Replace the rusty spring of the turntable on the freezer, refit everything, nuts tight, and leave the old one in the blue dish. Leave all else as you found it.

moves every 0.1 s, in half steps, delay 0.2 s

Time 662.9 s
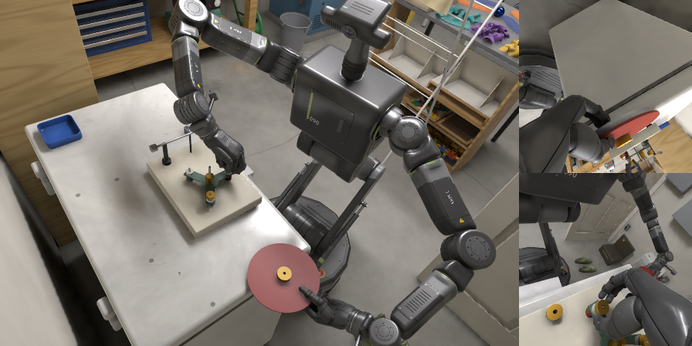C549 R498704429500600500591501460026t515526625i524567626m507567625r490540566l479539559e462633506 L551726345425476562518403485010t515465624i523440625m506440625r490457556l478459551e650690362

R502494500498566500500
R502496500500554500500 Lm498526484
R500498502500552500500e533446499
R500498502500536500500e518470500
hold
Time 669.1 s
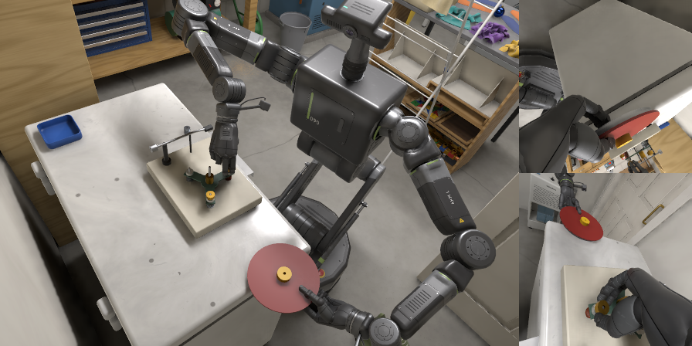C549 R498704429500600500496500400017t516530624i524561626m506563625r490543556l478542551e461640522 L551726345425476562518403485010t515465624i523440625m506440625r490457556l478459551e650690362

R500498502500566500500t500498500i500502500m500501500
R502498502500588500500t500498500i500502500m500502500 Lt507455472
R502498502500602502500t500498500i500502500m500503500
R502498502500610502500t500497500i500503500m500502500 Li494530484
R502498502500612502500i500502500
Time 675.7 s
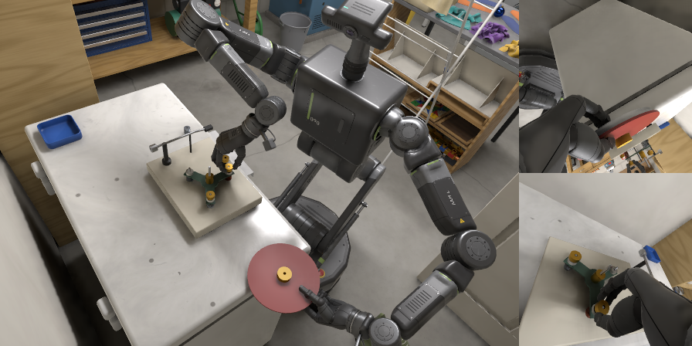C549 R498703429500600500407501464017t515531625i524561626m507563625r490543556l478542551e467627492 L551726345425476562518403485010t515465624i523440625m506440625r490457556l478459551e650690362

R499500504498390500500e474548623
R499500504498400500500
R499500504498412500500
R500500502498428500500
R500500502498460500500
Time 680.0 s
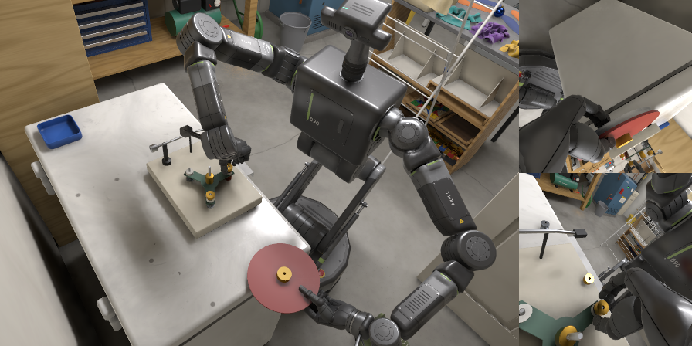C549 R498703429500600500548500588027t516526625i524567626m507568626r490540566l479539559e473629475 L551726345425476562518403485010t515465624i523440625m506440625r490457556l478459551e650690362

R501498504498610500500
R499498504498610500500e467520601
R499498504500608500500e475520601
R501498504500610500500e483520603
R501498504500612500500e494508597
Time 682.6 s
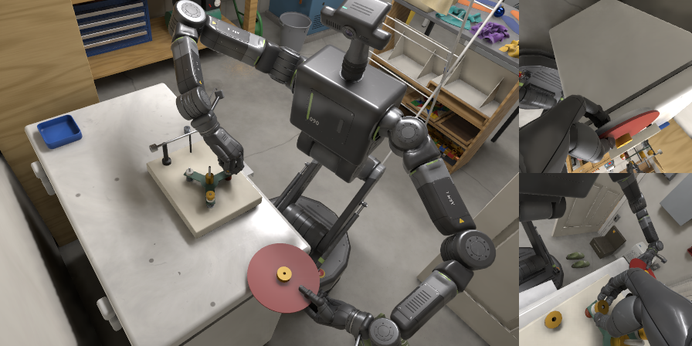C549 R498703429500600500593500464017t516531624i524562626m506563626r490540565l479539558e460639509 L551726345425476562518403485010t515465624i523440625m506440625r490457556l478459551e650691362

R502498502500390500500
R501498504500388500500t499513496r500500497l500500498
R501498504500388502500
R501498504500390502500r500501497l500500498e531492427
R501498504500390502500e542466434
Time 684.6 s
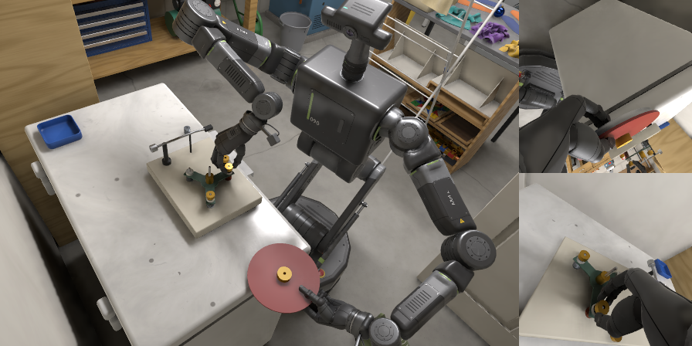C549 R498703429500600500410500456016t515530624i524561625m506563625r490542556l478542551e467627492 L551726345425476562518403485010t515465624i524440625m506440625r490457556l478459551e650691362

R499498504500402500500
R499500504498412500500
R500498502498428498500e498522553
R500498502498460498500
hold
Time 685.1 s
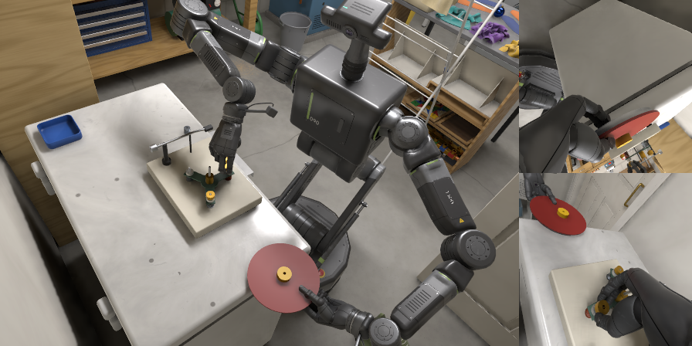C549 R498703430499600500487500401016t515531624i524561625m506563625r490542556l478542551e461639521 L551726345425476562518403485010t515465624i524440625m506440625r490457556l478459551e650690362

Rt498509498i499495499m500496499r500501500
R500498502500500500500
hold
hold
hold
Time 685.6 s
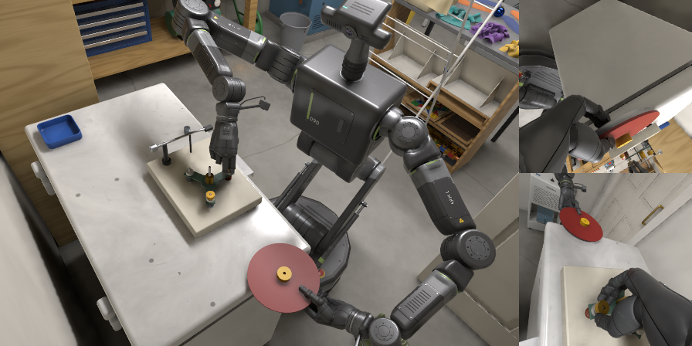C549 R498703429500600500498500400017t514530625i524561626m506563625r490543556l478542551e461639522 L551726346425476562518403485010t515465624i524440625m506440625r490457556l478459551e650690362

hold
hold
Rt500511497m500495498
Rt500512497i499494498
Rt500514497m500494498
hold
Rt500513496i499494498
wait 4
R499498504500508500500t500507498i499496499m500497499
R499498504500520500500t500501500i500499500m500499500
R499498504500542500500t500499500i500501500m500501500
R499498504500566500500t500498500i500502500m500501500
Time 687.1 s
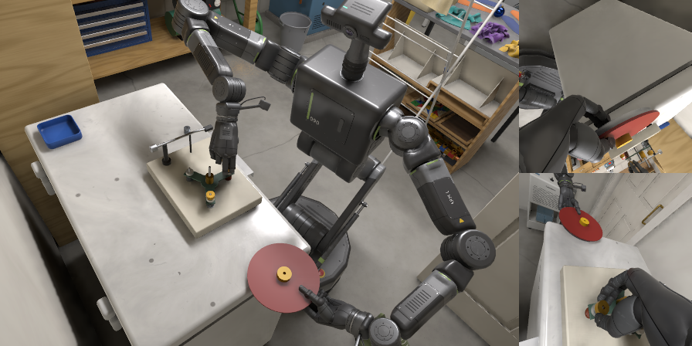C549 R498703429500600500494500400017t515530625i524561626m506563626r490543556l478542551e461639521 L551726345425476562518403485010t515465624i524440625m506440625r490457556l478459551e650691362

R502498502500588500500t500498500i500502500m500502500
R502498502500600500500t500497500i499502500m500503500
R502498502500608500500t500497500i499503500m500504500
R502498502500612500500
R502498502500614500500r500498503l500498504e545468377
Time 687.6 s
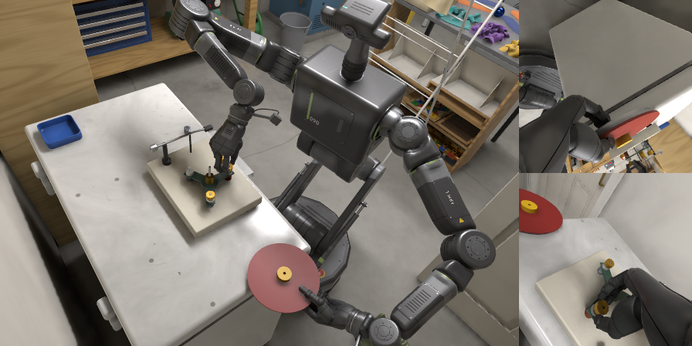C549 R498703429500600500439500421023t514527625i524564626m506566626r490543556l478542551e463633507 L551726345425476562518403485010t515465624i524440625m506440625r490457556l478459551e650690362

R502498502500614500500t501500500r500499503l500499503
R501498504502614500500m500499500r500498507l501498506e545482410
R501500504502612498500r500500504e551472428
R501500504500614500500t500501500r500500502l500500503e550470444
R500498502500614500500r500500502l500500502
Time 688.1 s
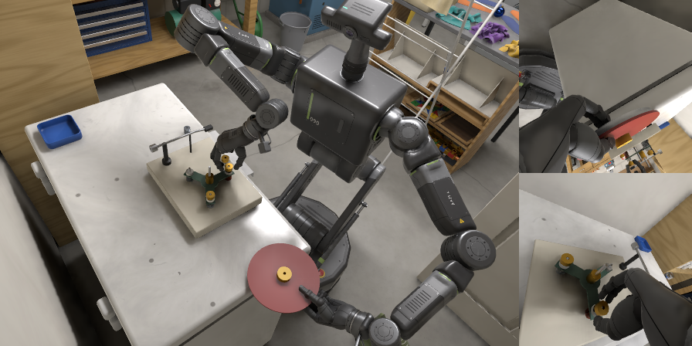C549 R498703429500600500402500519027t515525625i523567626m506568626r490541561l478540556e475624476 L551726345425476562518403485010t515465624i524440625m506440625r490457556l478459551e650690362

R500498502500614500500e513510468
R499498504500612498500
R501498504500612498500r500500502l501500501
R499498504500612500500
R499498504500610500500r500499501
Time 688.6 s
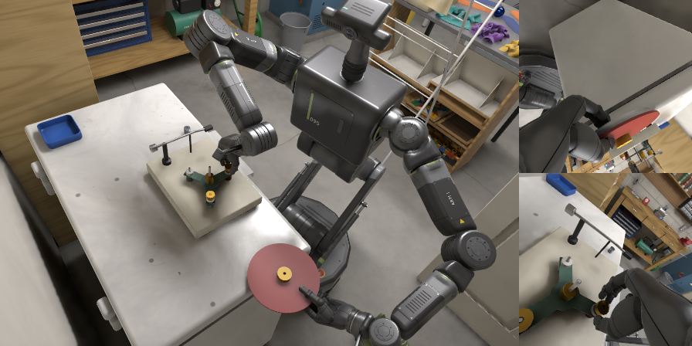C549 R498703429500600500455500589026t515526625i523567626m506567626r490541564l478539559e479624469 L551726345425476562518403485010t515465624i524440625m506440625r490457556l478459551e650690362

R499498504498612500500r500499501
R499498504498612500500
R501498504500614500500
R501498504500614498500
R501498504500606500500e459524579
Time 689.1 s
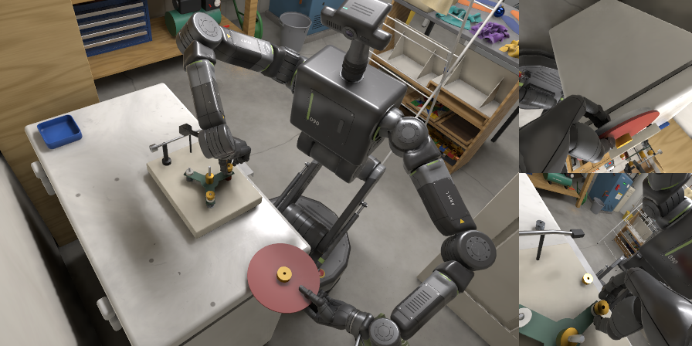C549 R498703429500600499552501585026t515526625i523567626m506567626r490540566l479539559e473628476 L551726345425476562518403485010t515465624i524440625m506440625r490457556l478459551e650690362

R499498504500572500500
R499498504
R502498500498504500500
R502498500
hold
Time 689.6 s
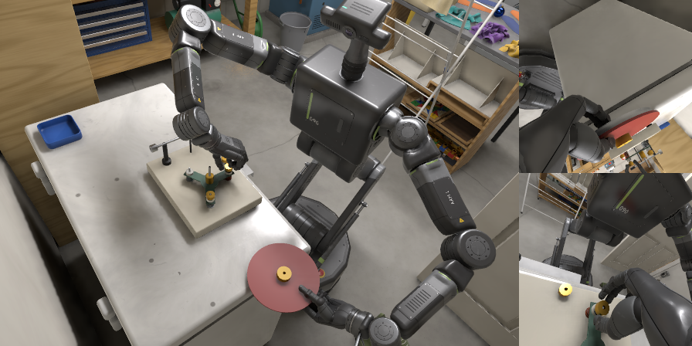C549 R498703430500600500596500529026t515526625i523567626m506567626r490540566l479539559e465632491 L551726346425476562518403485010t515465624i524440625m506440625r490457556l478459551e650690362

hold
R499498504500492500500t500504500i500495500m500496500
R499498504500482500500t500506500i500493500m500494500
R499498504500458500500i500492499m500494499
R501498504500434500500t500501499i500497499m500494499
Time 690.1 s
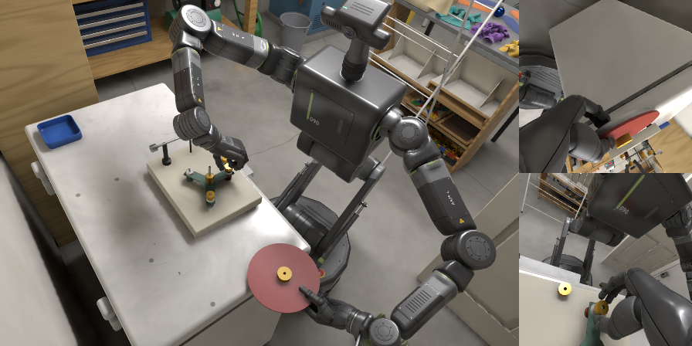C549 R498703429500600500595500533022t515528625i523565626m506565626r490540566l479539559e466632489 L551726345425476562518403485010t515465624i524440625m506440625r490457556l478459551e650690362

R502498502500410500500t500505499i500495499m500498499
R500498502500396502500t501510497i499494498m500497498r500500498l500500499e528500432
R500498502500390502500t501514496i499492498m500496498r500500497l500500497
R499498504500386500500e530492449
R499498504500386500500t500512497m500494498r500500497l501500497 Lt507455472
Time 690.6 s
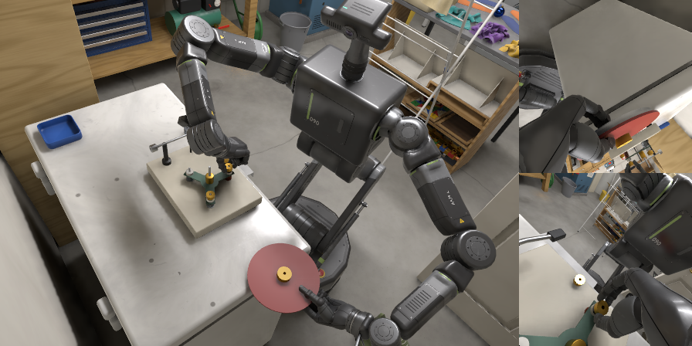C549 R498703429500600500558500581017t516530625i524562626m506562625r490540566l479539559e469633478 L551726345425476562518403485010t515465624i524440625m506440625r490457556l478459551e650690362

R499498504500388500500r500500497e532468475
R499498504500388500500l501501498e532460485
R500498502500386502500m500495498r500500497l500500498e533448497
R499498504500388500500e522458511
R499498504500388500500r500501497l500500498
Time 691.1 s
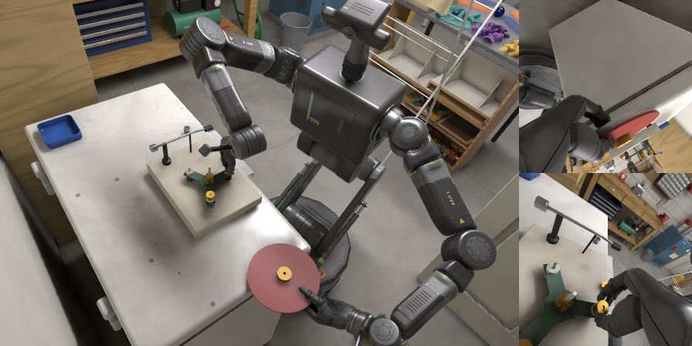C549 R498703429500600500462500592016t515530624i524561626m506562625r490540561l479540555e477627470 L551726345425476562518403485010t515465624i524440625m506440625r490457556l478459551e650690362

R499498504500390500500
R500498502498388500500e478492552
R500498502500388500500r499501499l500501499e464506566
R500498502500388500500
R500500502498388500500
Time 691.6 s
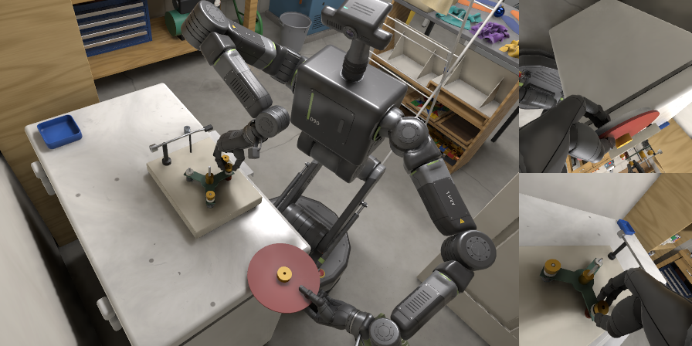C549 R498703429500600500401500517016t515530625i524561626m506561625r491541558l479540552e476621478 L551726345425476562518403485010t515465624i524440625m506440625r490457556l478459551e650690362

R501498504498388500500r500501499l500501499
R501498504500390502500e460544620
R499500504500394502500
R500498502498400500500e483546603
R499500504500410500500
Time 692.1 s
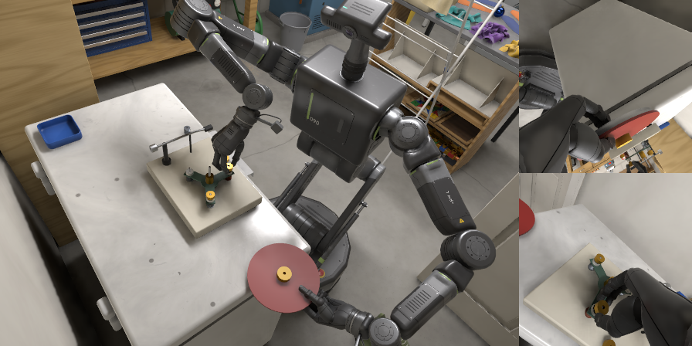C549 R498703429500600500440500420016t515530625i524561626m506562625r490542556l478542551e463632510 L551726345425476562518403485010t515465624i524440625m506440625r490457556l478459551e650691362

R500498502500426500500
R500498502498456498500
hold
R500498502500498500500
hold
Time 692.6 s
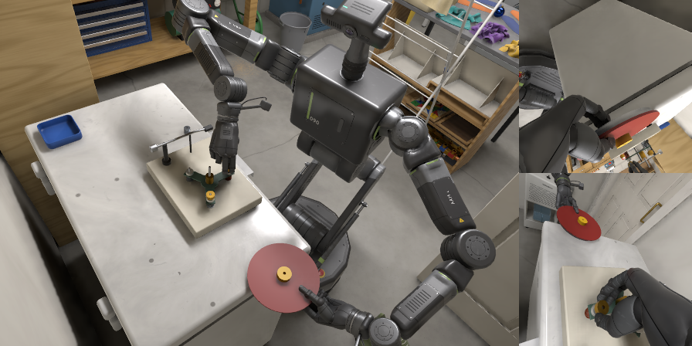C549 R498703429500600500497500400016t515530625i525561626m506562625r490542556l478542551e462638522 L551726345425476562518403485010t515465624i524440625m506440625r490457556l478459551e650690362

hold
hold
Rt502512496i498492497r500501499
hold
R501494504
R501480504t502512497m500496499
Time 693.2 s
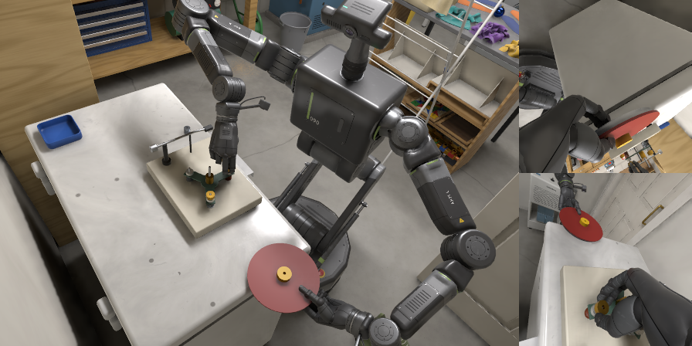C549 R498703429500600500498500400016t515530624i524561626m506562625r490542556l478542551e462638522 L551726345425476562518403485010t515465624i524440625m506440625r490457556l478459551e650690362

R501470504498504500500t501509498i498494498m500497499
R500472502498516500500e508480500
R502482502500534500500e506480485
R504486501502562500500e502478457
R506488501502588500500e507462426
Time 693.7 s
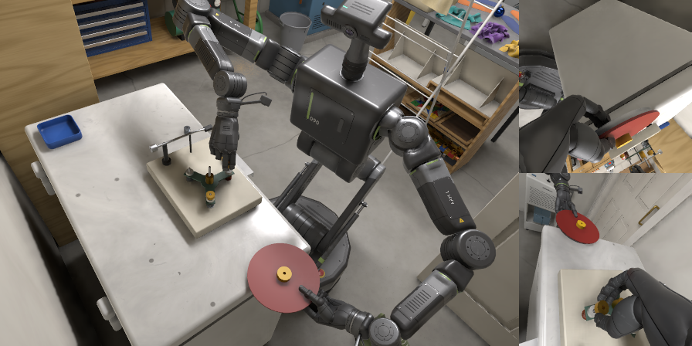C549 R498699430500600499493499400017t515530624i524562626m506562625r490543556l478542551e463636523 L551726346425476562518403485010t515465624i524440625m506440625r490457556l478459551e650690362

R509490498500602500500t501511497i499493498e522440394
R513492497500606500500t502513497i499492498m500496499e541430376
R515494495500608502500m500495498e553436366
R517498496500608502500e562446371
R520498494500610500500t501512497i498491497e572452381
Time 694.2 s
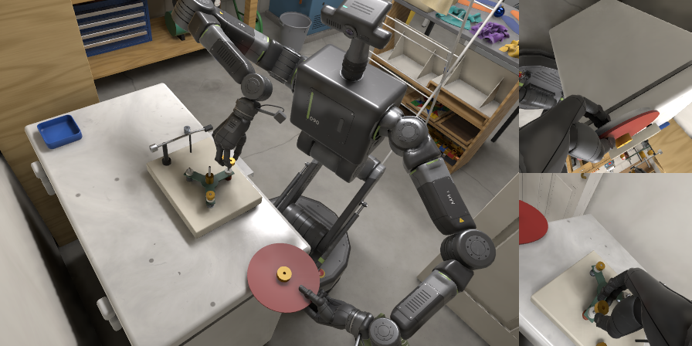C549 R500696429501600500427501431017t515530624i524562626m506562625r490543556l478542551e467625503 L551726346425476562518403485010t515465624i524440625m506440625r490457556l478459551e650690362

R520498494502610500500e569468395
R520498494502608500500e560488409
R519498496500608500500e548500425
R519498496500608500500e536508441
R519498496500608500500e526514450
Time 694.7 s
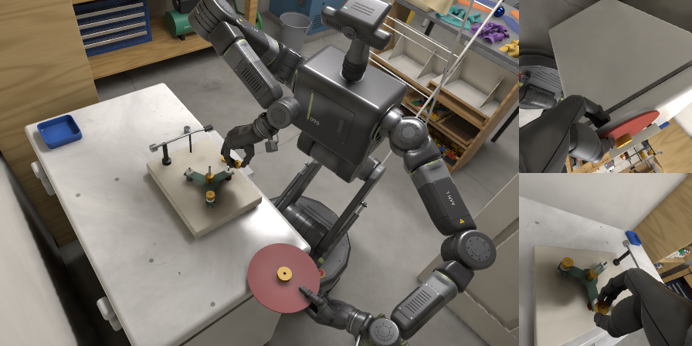C549 R505696427500600500402500521016t516530625i524561626m506562625r490543556l478542551e483615475 L551726345425476562518403485010t515465624i524440625m506440625r490457556l478459551e650690362

R520500494500608500500e511524459
R520502494498608500500e498526475
R517510498498608498500e489526487
R513512499500608498500e484520498
R508516500500608500500e462532514
